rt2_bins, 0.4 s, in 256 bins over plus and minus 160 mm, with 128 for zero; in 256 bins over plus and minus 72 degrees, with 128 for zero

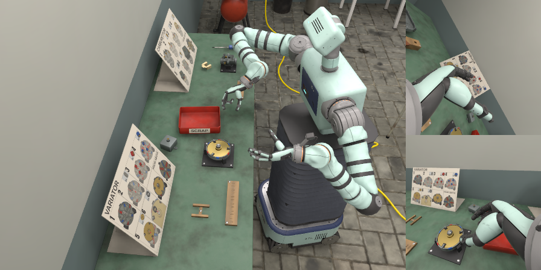R 437 -28 195, 24 67 -71, 94 -34 0, 28, tips 13 12 104, 13 67 105, 5 37 62. L 408 316 347, 57 -81 15, -81 -53 26, 81, tips 13 10 103, 18 -89 104, 3 -89 105. Base. Camera 710 1135 1290, -9 -68 -73, -99 15 -3

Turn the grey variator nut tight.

1 128 128 128 128 128 128 168 128 128 128 128 128 128 128 128 128 128 128 128 128 128 128 0 128 128 128 128 128 128 128 128 128 128 128 128
